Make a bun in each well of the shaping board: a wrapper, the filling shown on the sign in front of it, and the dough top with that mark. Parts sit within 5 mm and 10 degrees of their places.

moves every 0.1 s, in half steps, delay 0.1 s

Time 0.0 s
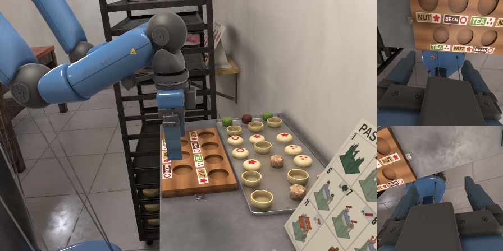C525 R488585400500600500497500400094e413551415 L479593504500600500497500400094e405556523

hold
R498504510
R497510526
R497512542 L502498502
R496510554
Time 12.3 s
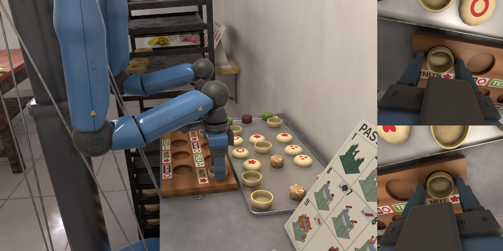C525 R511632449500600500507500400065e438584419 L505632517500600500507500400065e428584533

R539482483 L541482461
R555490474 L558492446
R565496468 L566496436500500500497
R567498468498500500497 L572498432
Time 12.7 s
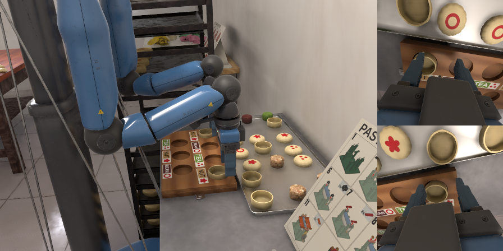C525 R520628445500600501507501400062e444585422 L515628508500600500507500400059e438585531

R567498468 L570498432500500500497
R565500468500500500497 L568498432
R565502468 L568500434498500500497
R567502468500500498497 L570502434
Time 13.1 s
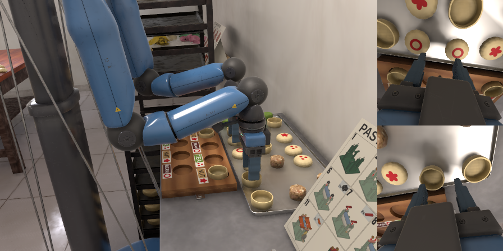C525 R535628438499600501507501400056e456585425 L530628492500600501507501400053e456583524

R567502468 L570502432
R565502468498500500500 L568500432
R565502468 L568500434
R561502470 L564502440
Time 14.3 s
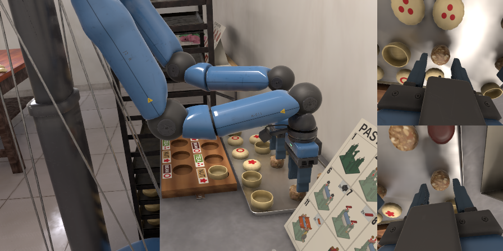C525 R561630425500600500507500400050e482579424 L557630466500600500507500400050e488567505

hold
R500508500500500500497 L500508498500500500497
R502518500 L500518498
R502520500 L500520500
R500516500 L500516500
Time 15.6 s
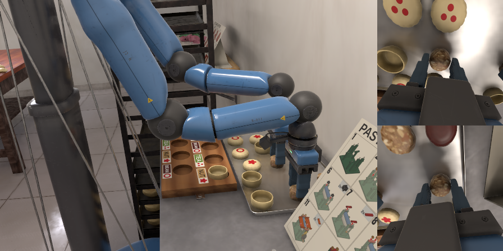C525 R562635425500600500507500400042e482579424 L558635466500600500507500400044e488567504

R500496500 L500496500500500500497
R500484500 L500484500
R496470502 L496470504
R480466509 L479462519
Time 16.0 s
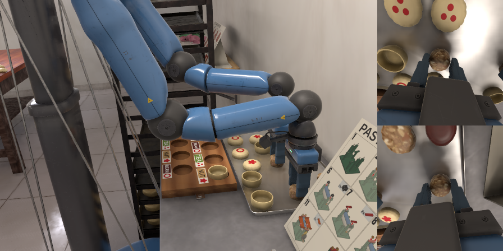C525 R562633425500600500507500400042e482579424 L558633466500600500507500400042e488567504

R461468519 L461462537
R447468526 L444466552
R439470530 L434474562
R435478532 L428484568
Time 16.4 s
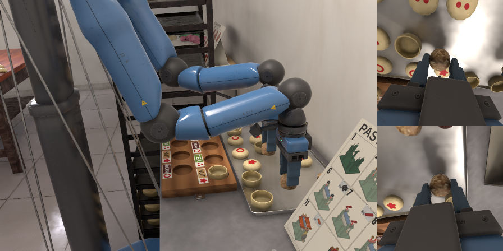C525 R556627428500600500507500400042e475581425 L552626471500600500507499400042e479574510

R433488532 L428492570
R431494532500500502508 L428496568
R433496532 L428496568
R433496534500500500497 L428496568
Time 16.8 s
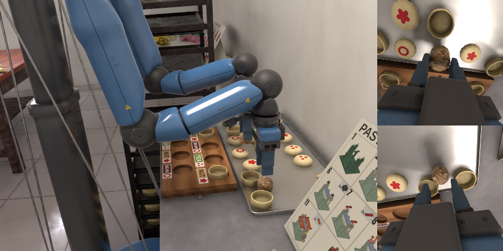C525 R540623436500600500507500400039e463584425 L535623488501600499507499400042e463581520

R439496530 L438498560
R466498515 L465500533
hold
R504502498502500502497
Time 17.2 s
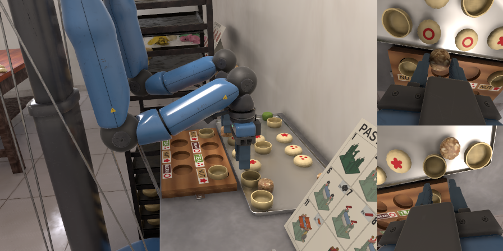C525 R528622441501600499507499400036e452585424 L522622500501600499507499400042e450584527

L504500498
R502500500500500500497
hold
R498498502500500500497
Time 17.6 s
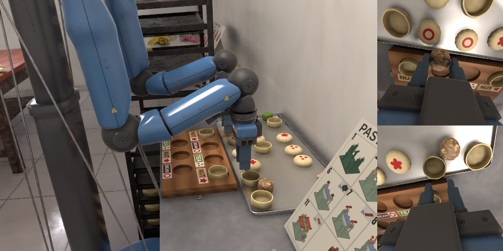C525 R528623441500600500507500400030e453585424 L523623500500600500507500400042e450584527

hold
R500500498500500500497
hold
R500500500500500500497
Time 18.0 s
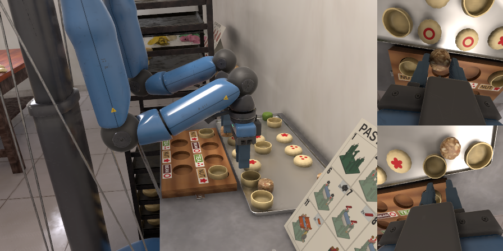C525 R528622441500600500507500400024e453585424 L522622500500600500507500400042e450584527

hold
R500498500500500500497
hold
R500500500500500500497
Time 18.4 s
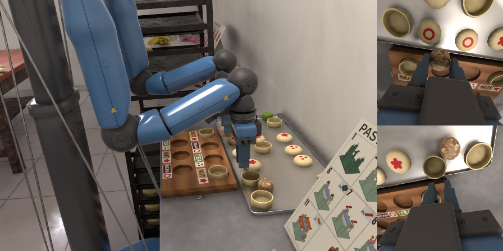C525 R528622441500600500507500400018e453585424 L523622500500600500507500400042e450584527

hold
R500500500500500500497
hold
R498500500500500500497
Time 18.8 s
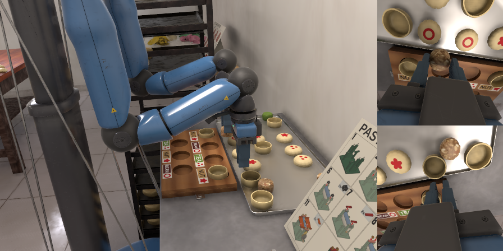C525 R528622441500600500507500400012e453585424 L523622500500600500507500400042e450584527

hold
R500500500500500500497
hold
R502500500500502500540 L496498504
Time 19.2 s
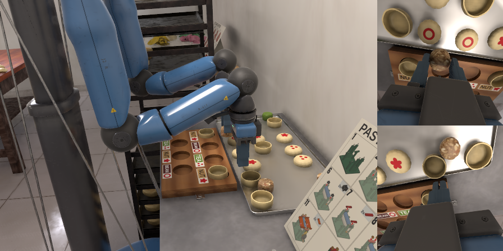C525 R528623441500600500507500400001e453585424 L523622500500600500507500400042e450584527

R504504502500506500540 L483496515
R508510506500512500540 L469496529
R512516508500518498540 L453496544
R516520509500522498540 L444498554
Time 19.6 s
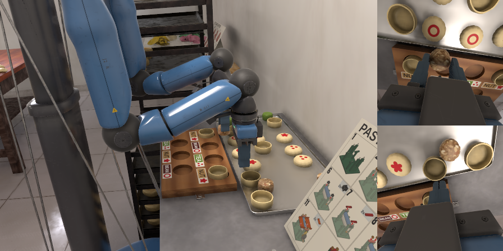C525 R529623441500600500504500400001e454585425 L520622502500600500507500400042e446585529

R516520509500524500540 L444500552
R514518508500520500540 L451500544
R512514506500514500500 L465502533
R506510502500510500500 L477502521
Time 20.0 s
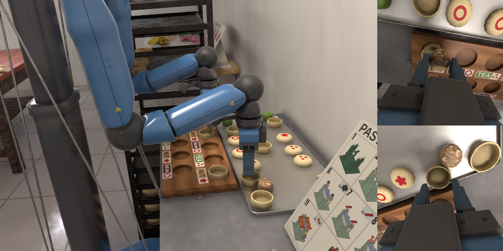C525 R532628444500600500486500401054e456585425 L507622514500600499507499400042e433585533

R502506500 L490502512
L498500504502500500500
hold
hold
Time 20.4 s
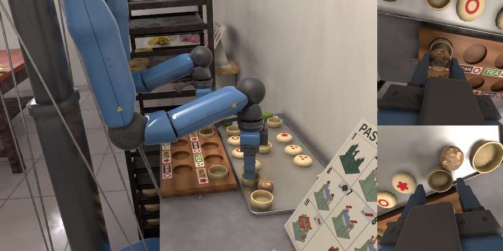C525 R533630444500600500482500402065e457585425 L504622517500600500507500400042e429584533

R502512498500500500497 L502516498
R504524498 L502532498
R502526498 L502534500
R500522500 L502528500
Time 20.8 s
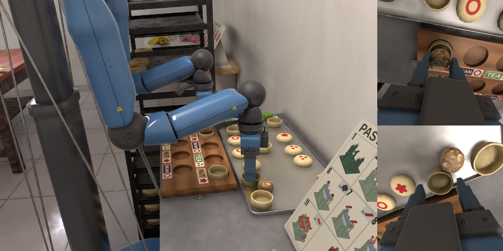C525 R534632444500600500482500402065e457585425 L505626517500600500507500400042e429584533

R498516500 L500520500
R500508500500500500497 L498512500
hold
R500500500
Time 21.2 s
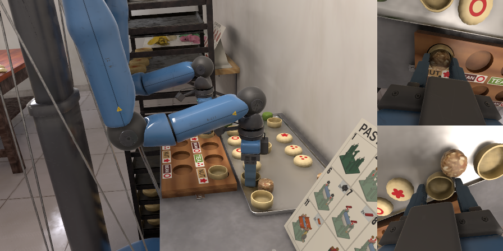C525 R534636444500600500482500402059e456585425 L505631517500600500507500400042e428584533

R500500500500500500497 L500500500500500500509
hold
R500500500500500500497
hold
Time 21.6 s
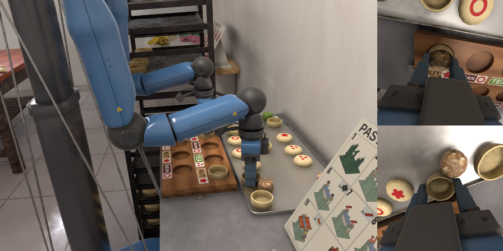C525 R534636444500600500482500402056e457585425 L505631517500600500507500400048e428584533

R500498500 L500496500
R500486500500500500497 L500484500
R500470500 L502472502
R500460500 L513476518
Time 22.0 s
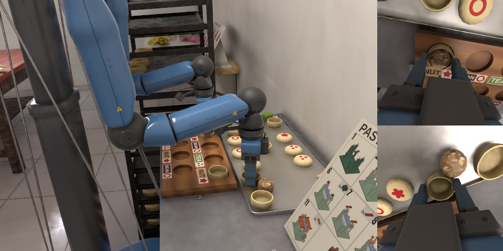C525 R534635444500600500482500402053e457585425 L505629517500600500507500400051e428584533

R496456504500500500497 L525488537
R483462519 L534496549
R467470537 L538498557
R452482552500500500497 L540500559
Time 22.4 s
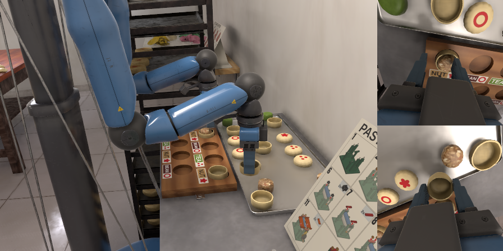C525 R532626445500600500481500402050e457585426 L510626524500600500507500400051e432585532

R444490564 L540502559
R440496568 L538506557
R440500568 L538510557
R444504562502500502497 L536512553
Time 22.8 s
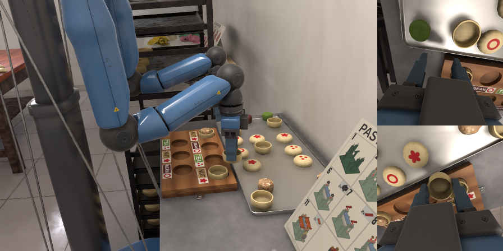C525 R521624459501600500481500402049e451585425 L519627537500600500507500400051e441585531

R452506554 L533510545
R465508541 L523508535
R475510527500500500500 L513508522
R488506514 L508504510
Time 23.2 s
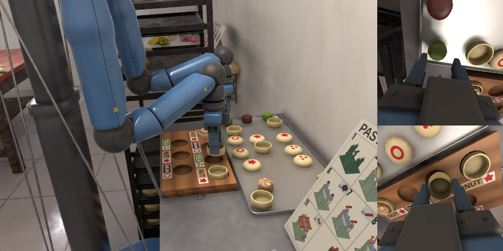C525 R510625470500600500481500402047e448585424 L526629547500600500507500400051e448585532

R496502504502500500497
hold
hold
R502514498 L502510500500500500497
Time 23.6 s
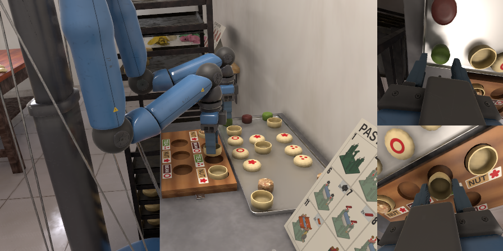C525 R509626472500600500481500402046e448585423 L527630548500600500507500400051e449585533

R504528498 L502520500
R502532500 L502520500
R502526500 L500516500500500500497
R500518500 L500510500
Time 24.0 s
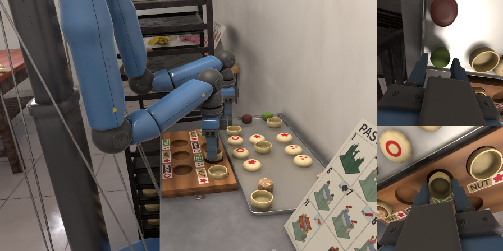C525 R509631472500600500481500402046e447585423 L527633548500600500507500400048e449585533

R500510500 L500506500
R500506500 L500502500
hold
R500500500498500500519 L500500500500500500497
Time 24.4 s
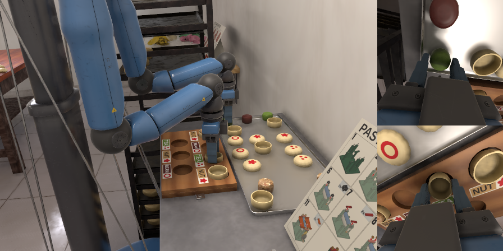C525 R509634472500600500481500402046e447585423 L527635548500600500507500400045e449585533

hold
L500500500500500500497
hold
hold
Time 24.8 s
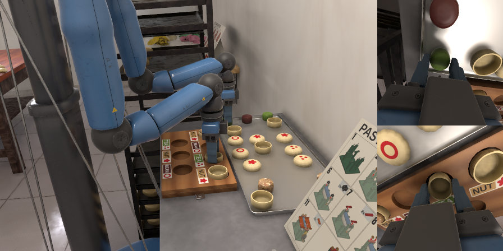C525 R509634472500600500481500402054e447585423 L527635548500600500507500400041e449585533

L500500500500500500497
hold
hold
R500500500 L500500498500500500497
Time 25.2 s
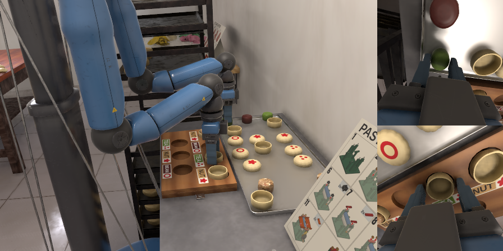C525 R509634472500600500481500402065e447585423 L527635548500600500507500400038e449585533

hold
R500498500 L500498500
R500484500 L500484500500500500497
R502470496 L498470496
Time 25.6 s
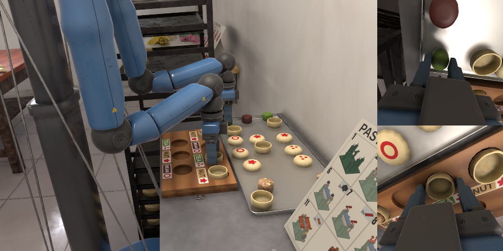C525 R509633472500600499481499402065e447585423 L527634548500600500507500400036e449585533

R511474480500494500500 L493460472
R519482461500488500500 L486458446
R528490443500484500500 L481462421500500500497
R534494433500482500500 L479468405
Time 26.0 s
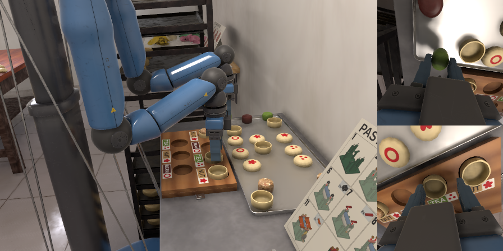C525 R513628466500600500487500401065e447585423 L525626540500600500507500400035e448585532

R536498429500480500500 L477474399
R536500429500480500500 L475478399
R538500431500480500500 L475486399
R538500431498480500500 L477496399
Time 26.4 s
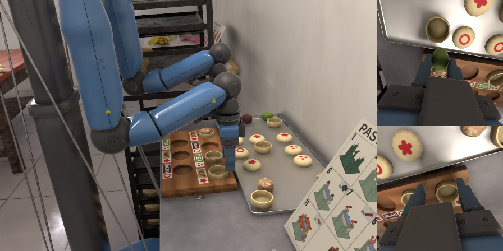C525 R520628451500600501502501400065e447585423 L520620518500600501507501400034e444585530

R536500431498480498500 L477502397
R536500429498480498500 L475504395
R538502429498480500500 L475504395
R538504431500482500500 L477504397
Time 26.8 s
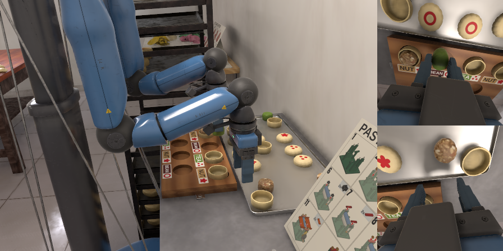C525 R529628435500600500518500402065e450585424 L514621496500600501507501400034e445585529

R534506437500482500500 L479504405
R530506445498484500500 L481506415
R521504459498488500500 L486506436
R513504472498492498500 L491504458
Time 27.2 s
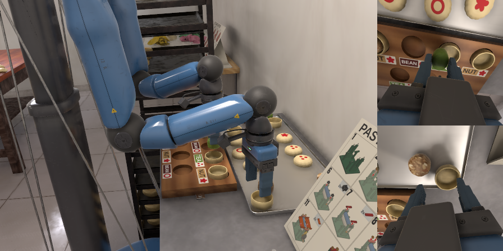C525 R536629422500600500530500405065e457585423 L510622476500600501507501400034e449584524

R506502486 L497502478
L498500494
R500498502500500500500 L500500500498500500500
hold
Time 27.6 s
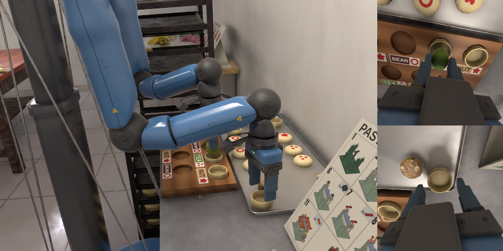C525 R537630419500600500533500405065e458584423 L509622472500600500507500400034e450584522

R500502500500500500497 L500502500
R500512500 L500516500
R500524500 L502530500
R500526500 L502532500
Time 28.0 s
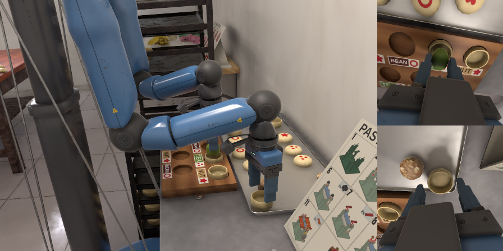C525 R537632419500600500533500406063e458584423 L509625472500600500507500400034e450584522

R500522500 L500528500
R500516500500500500497 L500520500
R500508500 L498512500
hold
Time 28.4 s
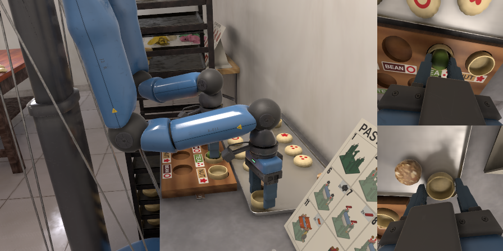C525 R537636419500600500533500406059e458585423 L509630472500600500507500400034e449584523

hold
R500500500500500500497 L500500500500500500531
hold
R500500500500500500497
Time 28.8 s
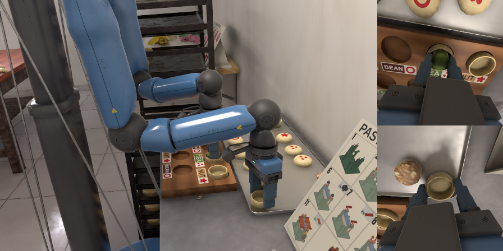C525 R537636419500600500533500406056e458584423 L509631472500600500507500400034e449584523

hold
L500498500
R498500500500500500497
hold
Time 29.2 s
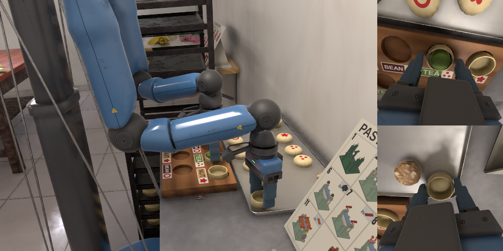C525 R537636419500600500533500406054e458584423 L509631472500600500507500400065e449584523

hold
R500498500500500500497 L500498500
R500482500 L500484500
R498464502 L504472504
R486452514500500500497 L519476519
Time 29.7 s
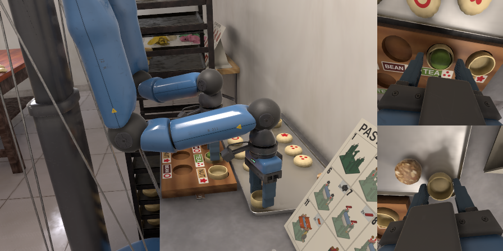C525 R537635419500600500533500406051e458585423 L509629472500600500507500400065e449584523

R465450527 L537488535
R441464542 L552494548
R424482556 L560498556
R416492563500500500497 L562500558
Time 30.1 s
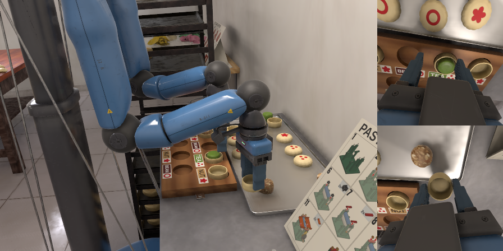C525 R530625425500600500533500406049e452585423 L517626479500600500507500400065e452584523

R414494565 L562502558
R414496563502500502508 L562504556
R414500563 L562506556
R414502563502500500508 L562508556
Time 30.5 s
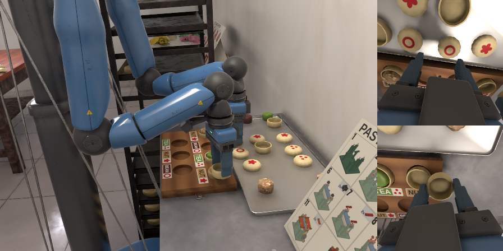C525 R511623439500600499533499406052e436584420 L530627491500600499507500400065e459583523

R416504563 L560508556
R422506560502500502497 L556508550
R430508552 L551508544
R447508538 L537508533
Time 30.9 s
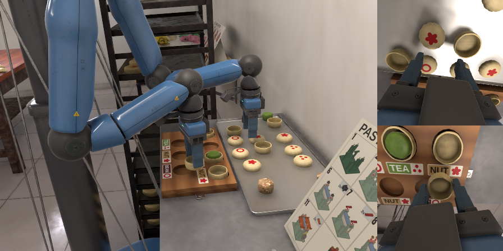C525 R493624452500600499533499406050e427582410 L544628503500600500507500400065e468580524

R465508527502500500508 L523506523
R481506515 L512502510
R494502506500500500508 L504500502
R500500500500500500508
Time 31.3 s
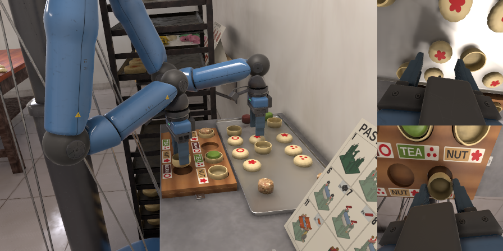C525 R485625458500600500533500406049e428581404 L550630509500600500507500400065e472579524

hold
R500500500
hold
hold
R502516500 L500518500500500500497
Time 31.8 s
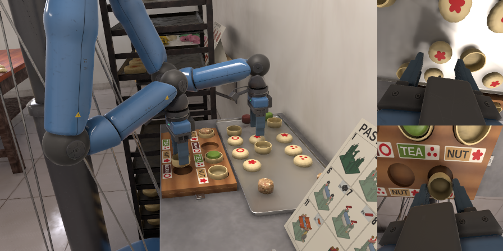C525 R485626458500600500533500406048e428581404 L550630509500600500507500400065e472579524

R504530500500500500508 L500536500
R502532500 L500538500
R500526500 L500532500
R500518500 L500522500
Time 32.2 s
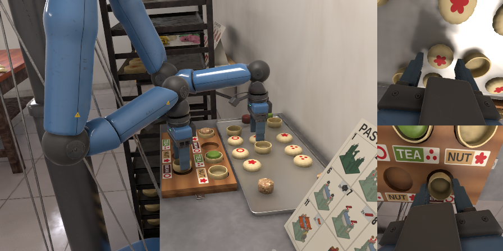C525 R485631459500600500533500406048e427581404 L550636509500600500507500400064e472579524

R500510500500500500508 L500512500
R500506502 L500504500
R500502502
hold
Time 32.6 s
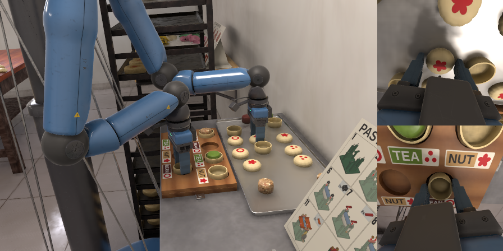C525 R485634459500600500533500406047e427580404 L550639509500600500507500400062e472579524

R500502500500500500518 L500500500500500500497
hold
hold
hold
L500500500500500500497
